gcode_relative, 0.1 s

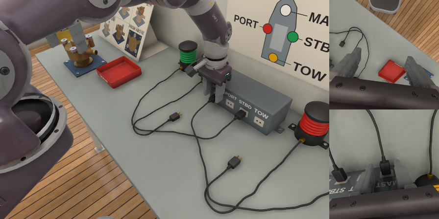R 565 -301 942, 0 0 -100, 41 91 0, 43. L 350 37 1188, 0 0 -100, 0 100 0, 94. Base. Camera -13 -471 1459, 61 39 -69, 46 -88 -10

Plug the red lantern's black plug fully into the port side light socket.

T1 G91 G1 X-16.3 Y-9.6 Z7.7
T2 G91 G1 X-0.1 Y0.4 Z0.0
